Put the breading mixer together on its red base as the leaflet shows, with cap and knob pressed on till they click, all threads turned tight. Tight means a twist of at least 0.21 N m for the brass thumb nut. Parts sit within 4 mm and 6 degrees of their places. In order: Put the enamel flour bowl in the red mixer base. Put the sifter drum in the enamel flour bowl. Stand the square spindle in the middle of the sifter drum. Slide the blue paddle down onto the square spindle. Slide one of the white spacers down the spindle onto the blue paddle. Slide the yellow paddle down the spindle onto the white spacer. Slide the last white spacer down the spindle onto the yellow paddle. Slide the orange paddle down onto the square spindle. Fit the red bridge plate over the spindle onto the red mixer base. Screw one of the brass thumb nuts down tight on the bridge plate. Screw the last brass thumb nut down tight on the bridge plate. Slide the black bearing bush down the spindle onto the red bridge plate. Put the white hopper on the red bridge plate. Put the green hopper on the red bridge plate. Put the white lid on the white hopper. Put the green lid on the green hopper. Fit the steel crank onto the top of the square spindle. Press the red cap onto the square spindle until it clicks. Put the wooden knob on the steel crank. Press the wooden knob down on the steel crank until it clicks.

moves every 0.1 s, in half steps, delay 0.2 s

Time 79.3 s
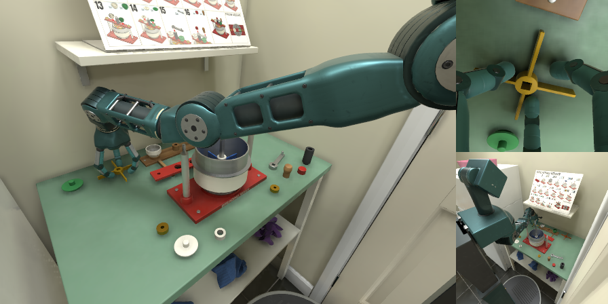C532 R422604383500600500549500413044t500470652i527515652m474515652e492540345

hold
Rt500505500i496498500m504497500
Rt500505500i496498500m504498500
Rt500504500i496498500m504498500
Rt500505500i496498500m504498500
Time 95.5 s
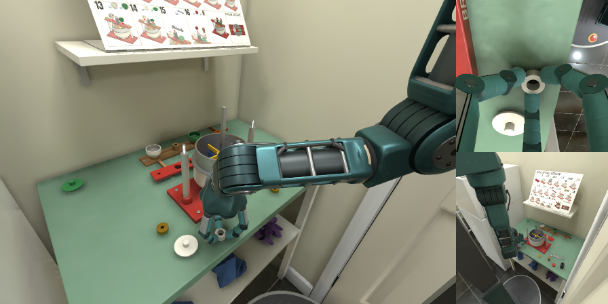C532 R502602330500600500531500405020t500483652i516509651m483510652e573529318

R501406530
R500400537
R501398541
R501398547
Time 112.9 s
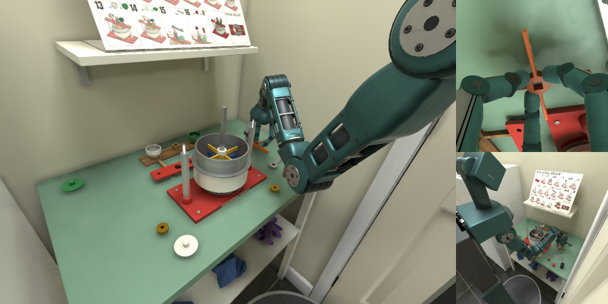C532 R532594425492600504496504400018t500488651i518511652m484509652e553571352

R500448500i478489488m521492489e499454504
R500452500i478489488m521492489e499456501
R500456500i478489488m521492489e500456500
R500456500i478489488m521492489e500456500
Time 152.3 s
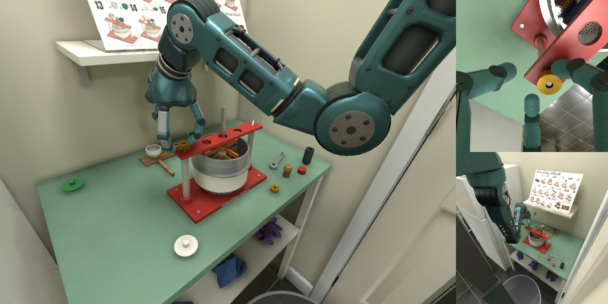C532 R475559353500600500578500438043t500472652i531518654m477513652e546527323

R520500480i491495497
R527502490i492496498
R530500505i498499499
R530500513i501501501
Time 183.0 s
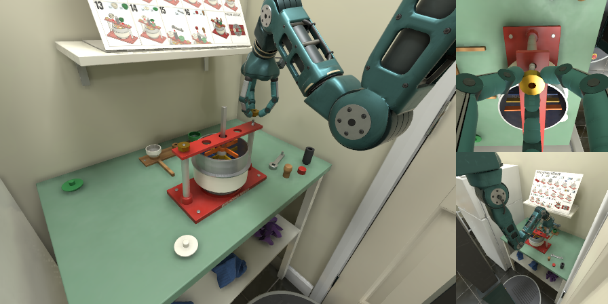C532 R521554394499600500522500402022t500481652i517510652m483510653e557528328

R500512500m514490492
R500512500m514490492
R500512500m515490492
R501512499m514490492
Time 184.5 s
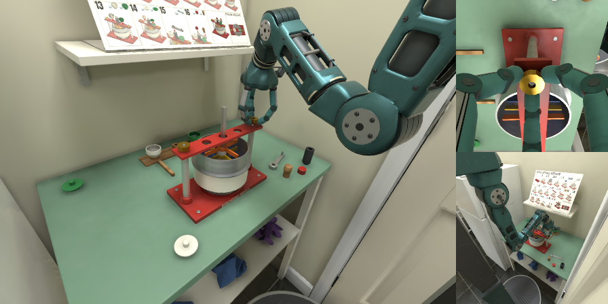C532 R521559394500600500522500403025t500479653i518511652m482510653e558529326

R482500501t500498500i502501500
R475500497t500493500i507504500m493504500
R478500486i505503499
R489500477i502501499
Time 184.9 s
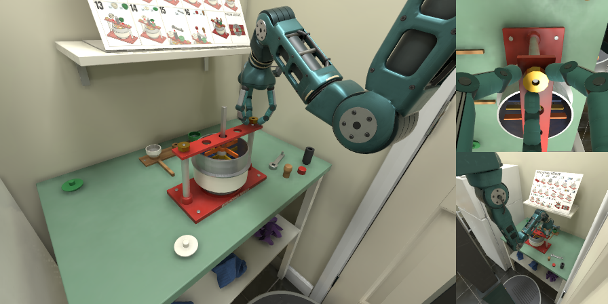C532 R519559394501600500522500402034t500476653i525515653m480512653e557528327

R504500476i500500499m499501500
R520500480i499499500
R528500489i498499500
R534500497i497499500
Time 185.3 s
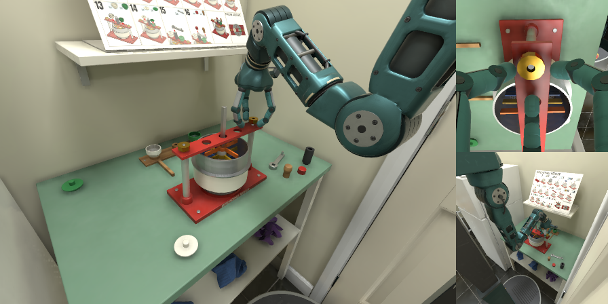C532 R519559389500600500522500403043t500471653i527516652m475514653e559529324

R538502505t500505498
R534502512t500509498
R527502516t500510497
R514500523t500509498
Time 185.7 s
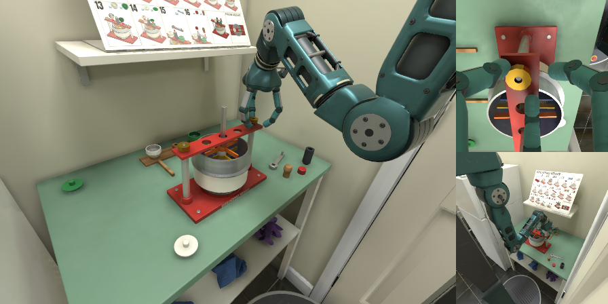C532 R525559391500600500522500403043t500467653i525514652m475514653e561529323

R503500528t500502499
R491500531t500498501
R481500530t500497501
R476500527m505497498
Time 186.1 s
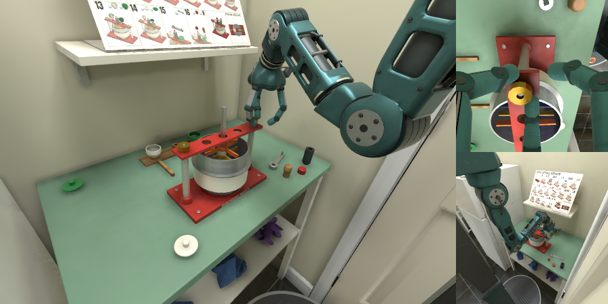C532 R526559395500600499523499403042t500474652i525514652m471517654e559529326

R473500521m508495497
R472498508t500499500m509495497
R472500494m507496498
R475500483m501500500
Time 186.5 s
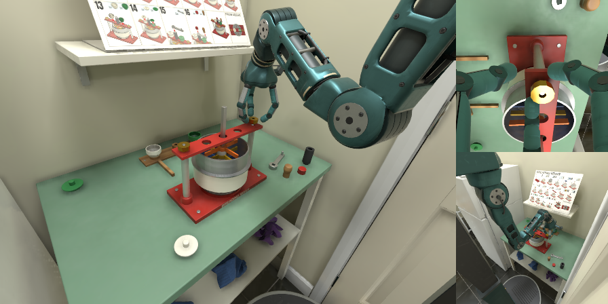C532 R521559399500600500522500403039t500472652i525514652m476514652e556528330

R479498476m498501501
R485500467
R492502466i492496499
R500502469i490494498
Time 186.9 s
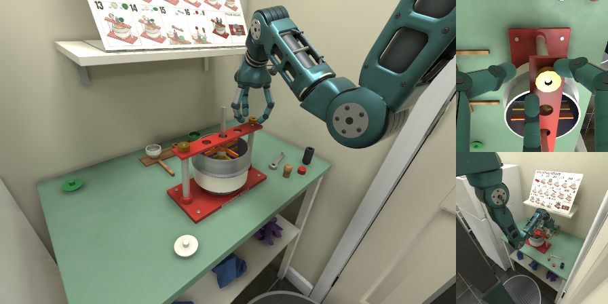C532 R517559395501600500522500403045t500472652i531518654m476514652e556528329

R510500473i491495498
R523500480
R531500489i501500500
R533500499
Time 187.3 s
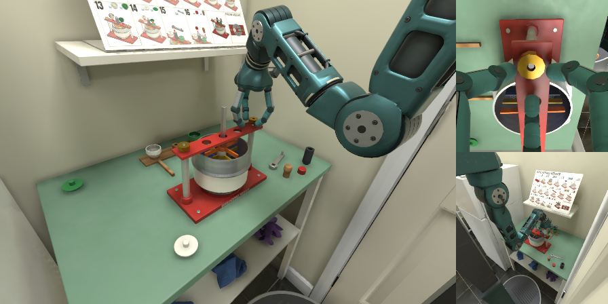C532 R519559389500600500523501403039t500469653i522513652m476514652e559529324

R535502505t500505499i503502500
R534502509t500509498i502501500
R527502516t500510498
R515500524t500509498
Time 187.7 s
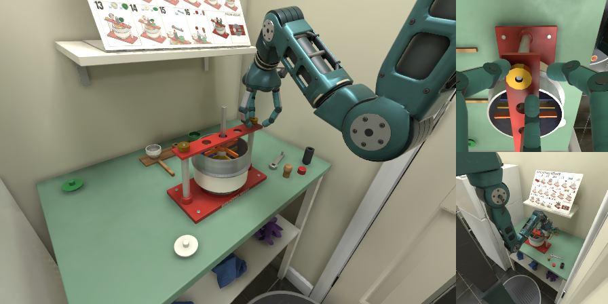C532 R525559391500600500522500403041t500469653i524514652m476514652e561529323

R504500530t500504499
R491500531t500499500
R481500530t500497501
R476500527t500497501m505497499
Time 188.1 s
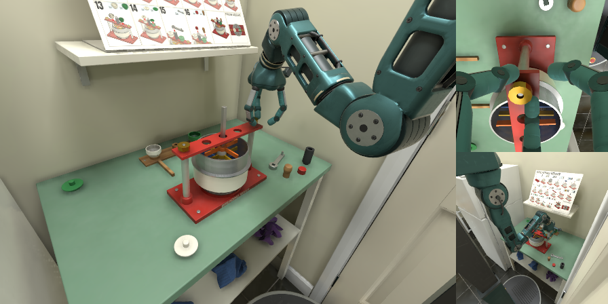C532 R526559395500600499523499403041t500475652i525514652m471517653e559529326

R473502521m508495498
R472500508m509495498
R472500494m507496498
R475498483m501500500
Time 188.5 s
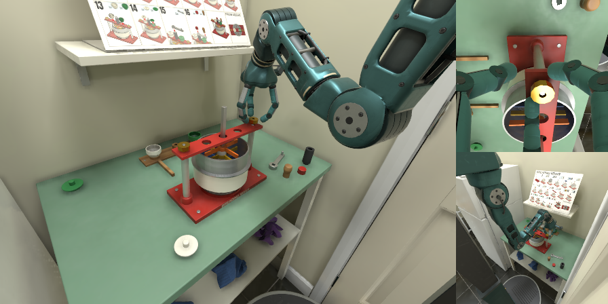C532 R521559399500600500522500403039t500472653i525514652m476514652e556528330

R480498474m498501500
R485500467
R492500466i492496499
R500502469i490494498
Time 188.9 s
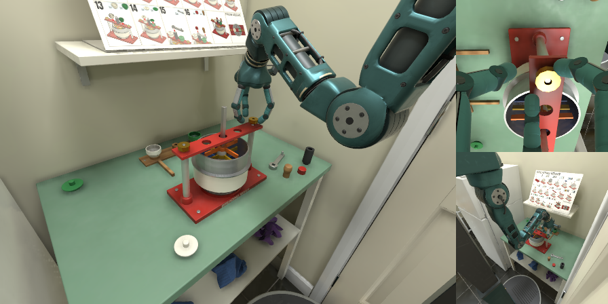C532 R517559395501600500522500403044t500472653i531518654m476514652e556528329

R512500475i491495498
R523500480
R528500489i501500500
R534502497
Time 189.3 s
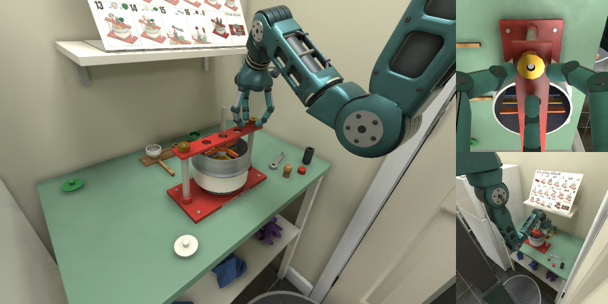C532 R519559389500600500522500403038t500471653i522513652m476514652e559529324

R538502505i503502501
R535502510t500508498
R527502516t500510497
R514500523t500508497
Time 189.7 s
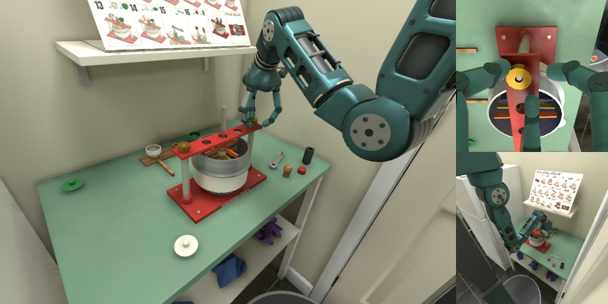C532 R525559391500600500522500403042t500467654i524514653m476514652e561529323

R501500530t500503499
R491500531t500498501
R481500530m501499500
R476500527
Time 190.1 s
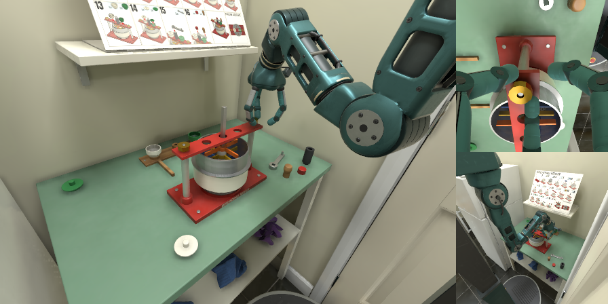C532 R526559395500600499523499403042t500474652i525514653m471517653e559529326

R474502520m508495499
R472500508t500499500m509495498
R472500494m507496499
R475498483m501499500
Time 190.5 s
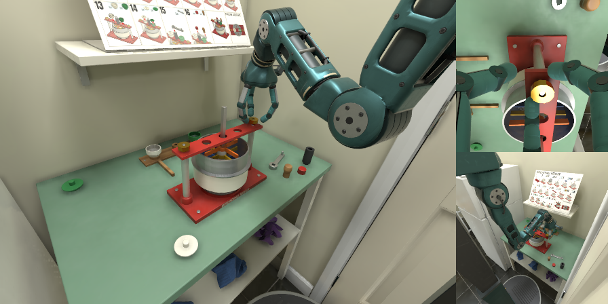C532 R521559399500600500522500403039t500472652i525514653m476514653e556528330

R480498474m498501500
R485500467i496498498
R492500466i492495498m498501500
R500502469i490494497
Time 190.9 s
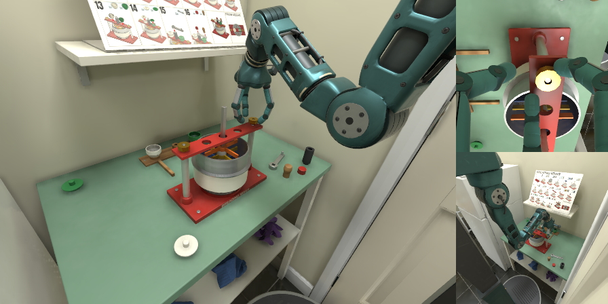C532 R517559395501600500522500403045t500472652i532518654m476514652e556528329

R512500475i491495497
R520500492
R524500519i501500500
R521500530i503501501
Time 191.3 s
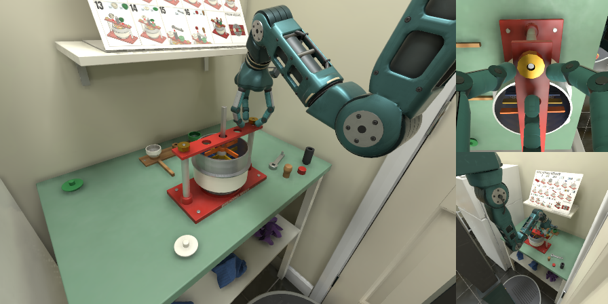C532 R519559390500600500522500403038t500471652i522513651m476514652e559529325

hold
R501500504
hold
hold
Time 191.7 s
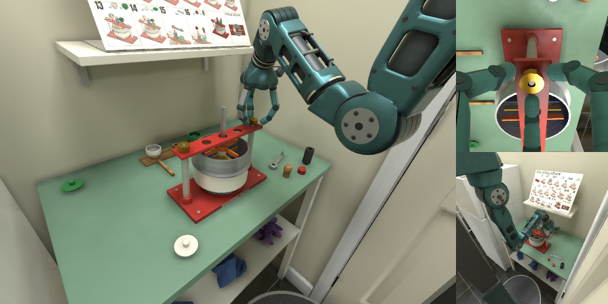C532 R521559394500600500522500403040t500471652i524514652m476514652e558529326

hold
R489500503
R477502503
R476502493
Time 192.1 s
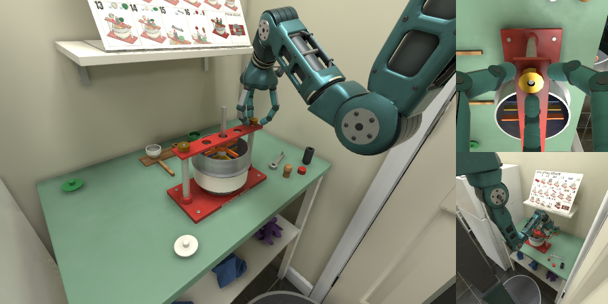C532 R521559394500600500522500402040t500471652i524514652m476514652e558528327

R483500480
R497500475
R514500477i497498500
R526500486i499499500
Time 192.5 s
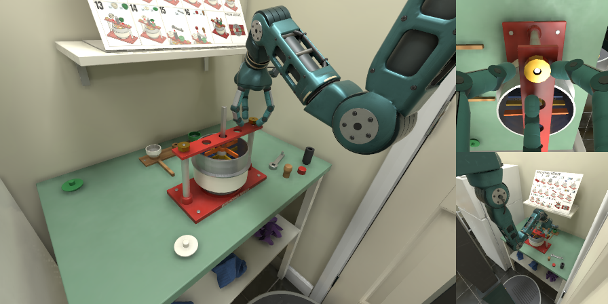C532 R518559391500600500522500402041t500471652i525515652m476514652e558529326

R530500493
R535502502
R535502507t500507498
R532502513t500510498
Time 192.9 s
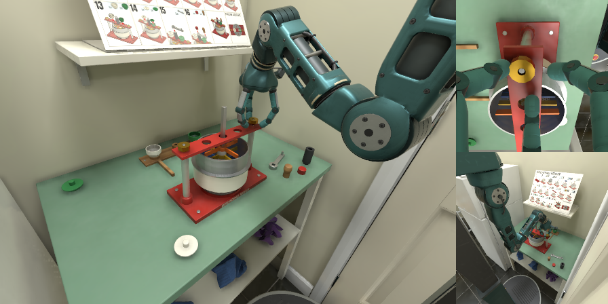C532 R522559390500600501523501403044t500465654i524514652m476514652e561529323

R522500520t500510498
R507500527500500500500t500507498
R497500531t500499500
R487500530
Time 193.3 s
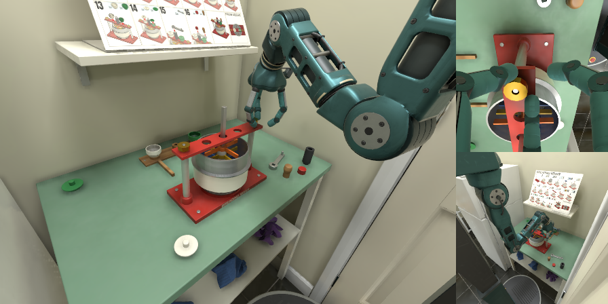C532 R527559394500600500522500403037t500475652i524514652m476514652e560529324

R479500530t500497501
R473500524m507496499
R473500515m509495498
R472500503t500499500m509495498
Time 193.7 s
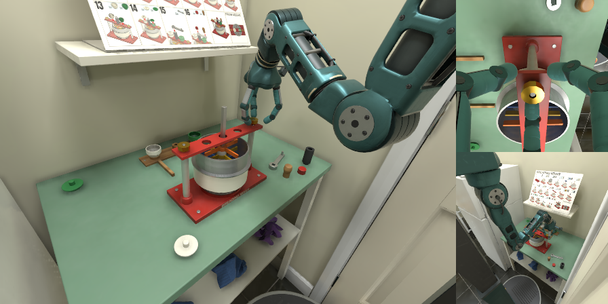C532 R523559398500600500523500403043t500472652i524514652m470517654e557528329

R472500488m503498499
R478498477m499500500
R482498470
R488500467
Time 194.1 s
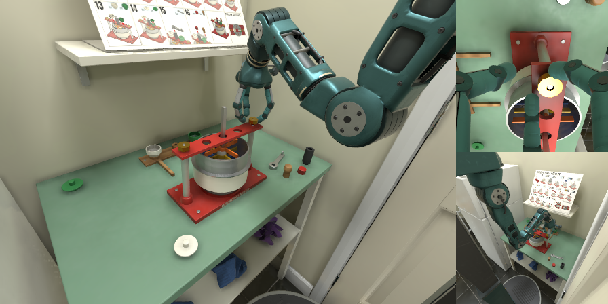C532 R518559397501600500522500403042t500472652i529517654m477513652e556528330

R496502467i492495498m499501500
R506502472i491495497
R517500478i492496498
R527500485i499499500
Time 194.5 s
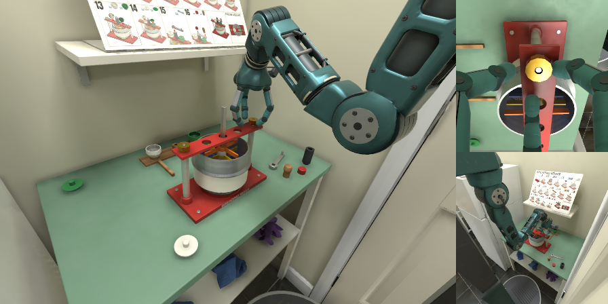C532 R518559390500600500522500403039t500472652i523514652m476514652e558529326

R531500492i502501501
R535502502
R535502507t500507498
R531502514t500509498
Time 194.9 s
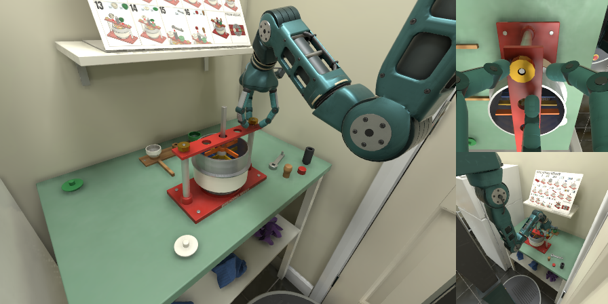C532 R522559390499600501523501403044t500465654i524514652m476514652e561529323

R521500519t500510498
R508500526
R497500531t500499500
R486500531
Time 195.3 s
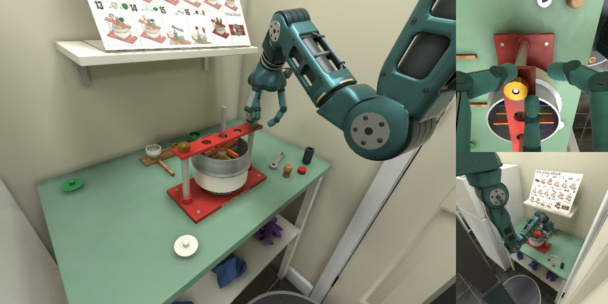C532 R527559394500600500522500403038t500475652i524514652m476514652e560529324

R479498530
R473500524m507496499
R473500515m509495498
R472500503m509495498
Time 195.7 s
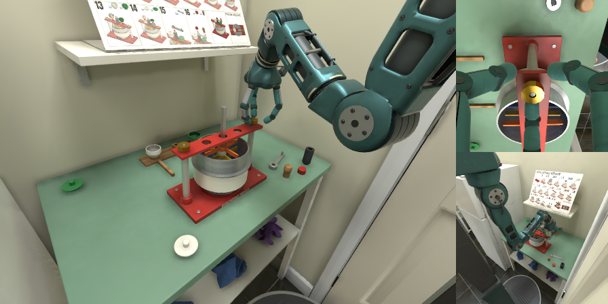C532 R523559398500600500523500403043t500472652i524514652m470517654e557528329

R472500488m503498499
R478500477m499500500
R482500470
R489500466i495497498
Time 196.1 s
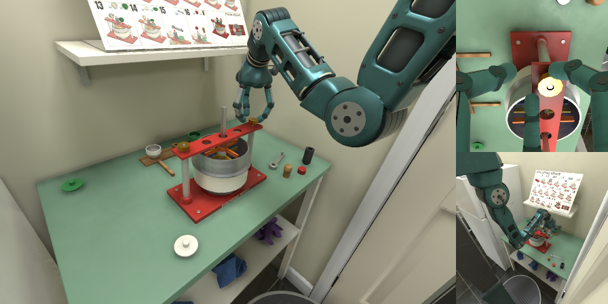C532 R518559398501600500522500403042t500472652i529517654m477513652e556528330

R496500467i492495498
R506502472i491495497
R517500478i493496498
R527500485i498499499
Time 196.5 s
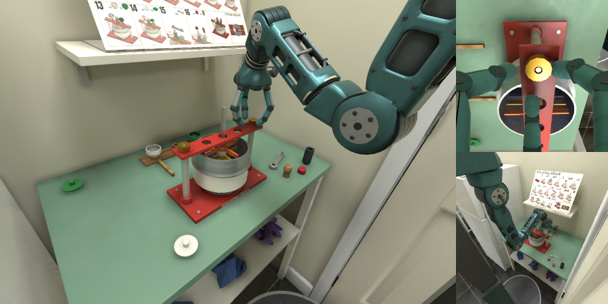C532 R517559391500600500522500403039t500472652i525514652m476514652e558529326

R531500492i501501501
R535502502
R535502507t500507499i502501501
R532502513t500509498
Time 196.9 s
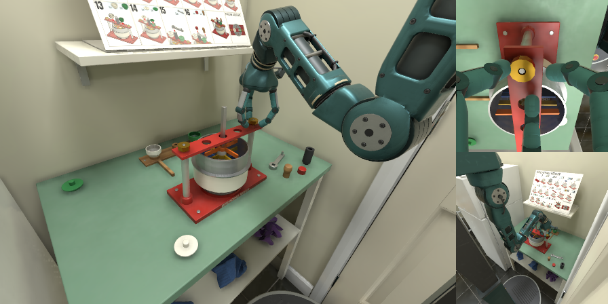C532 R523559390500600501523501403043t500465654i523514652m476514652e561529323

R521500519t500509498
R507500527t500506498
R497500531t500499500
R487500530
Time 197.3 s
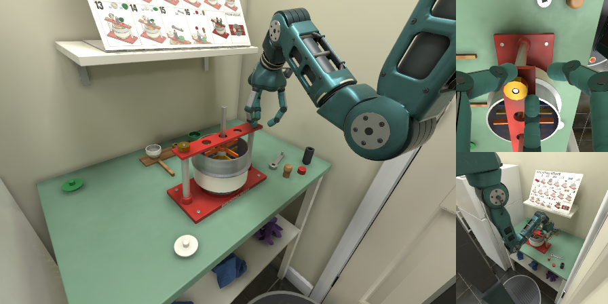C532 R527559394500600500522500403037t500475652i524514652m476514652e560529324

R479500530t500497501
R471500525m507496499
R472500517m509495498
R472500503m509495498
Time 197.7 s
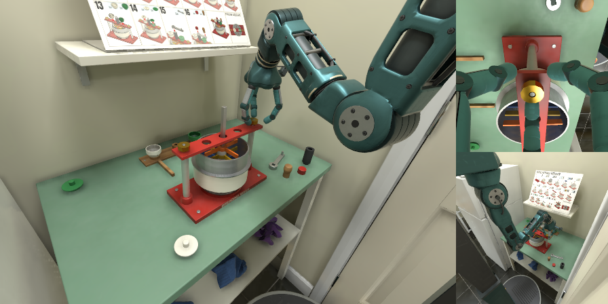C532 R523559398500600500523500403043t500472652i524514652m470517654e557528329

R473500487m503498499
R478498477m499500500
R482500470
R488500467
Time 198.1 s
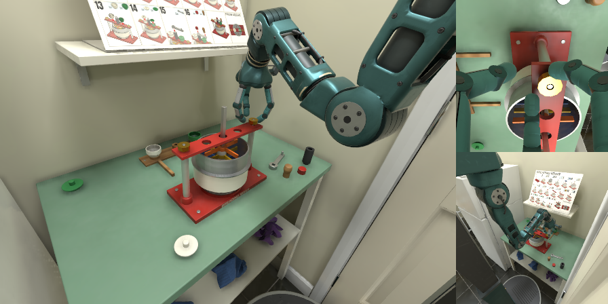C532 R518559397501600500522500403042t500472652i529517654m477513652e556528330

R496500467i492495498m499501500
R506502472i491495497
R517502478i492496498
R527500485i498499500
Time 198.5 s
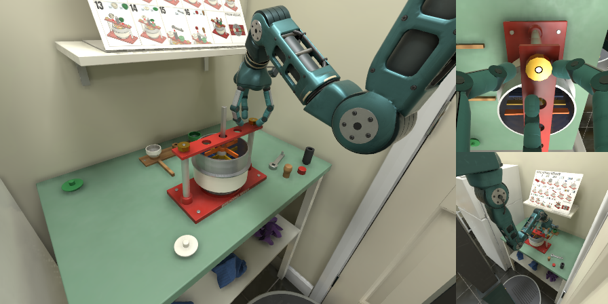C532 R517559391500600500522500403040t500472652i525514652m476514652e558529326

R531498492i501501501
R535500502
R532502507t500507498i502501500
R510502516t500510498
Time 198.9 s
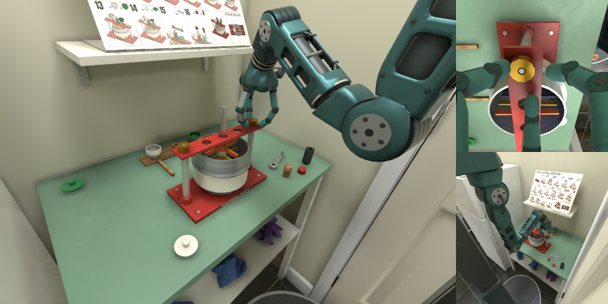C532 R522559390499600501523501403043t500465654i523513652m476514652e561529323

R486500522t500510497
R481500518
Rt500502499
R497500503t500498501
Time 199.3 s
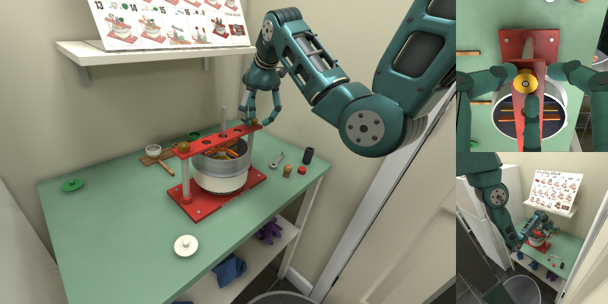C532 R522559394500600500522500403037t500475651i524514652m476514652e559529326

Rt500497501
Rt500497501
hold
R493502501
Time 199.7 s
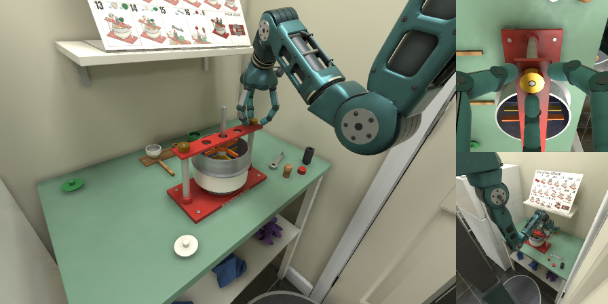C532 R522559394500600500522500403039t500473652i524514652m476514652e558529326

R480502503
R475502497
R480502486
R492500477i498499500
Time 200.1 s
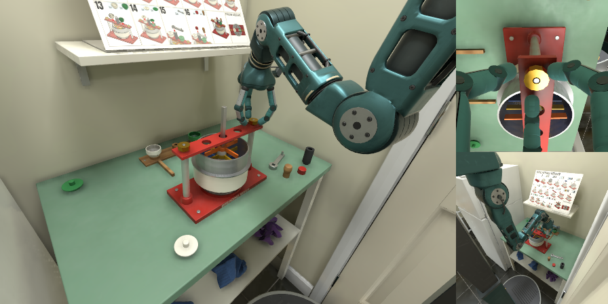C532 R519560394500600500522500403041t500472652i526515653m476514652e557528327

R506500475
R520500480
R528500489
R534500497
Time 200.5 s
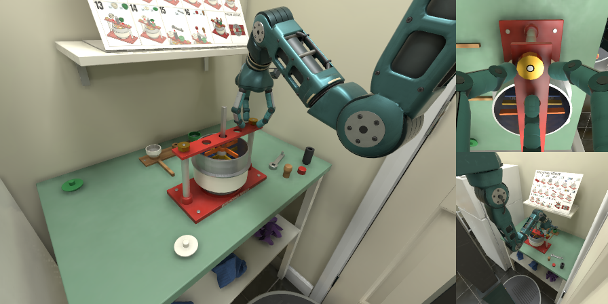C532 R519559389499600501523501403042t500469653i525514653m476514652e559529324

R538502505t500505499
R535502510t500509498
R527502516t500510498
R514500523t500508498
